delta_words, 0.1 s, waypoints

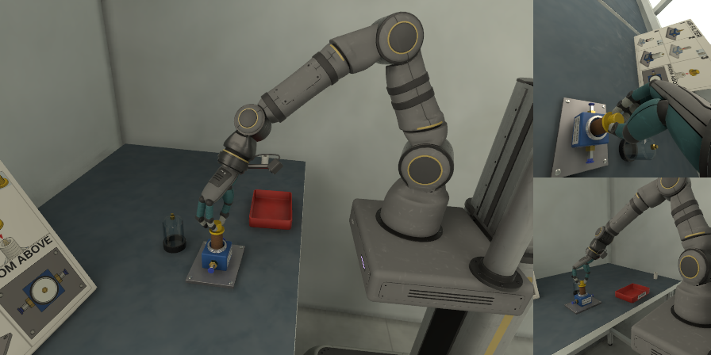R -80 411 583, 0 100 2, -70 2 -72, 10, tips 12 28 104, 19 51 105, 3 50 104. Base. Camera 1371, 2 46 89, 100 -5 0

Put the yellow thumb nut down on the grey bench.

R left 1 near 1 tipnear 2 ccw 35 close 10t504522491i498482493m501493497 B501501500
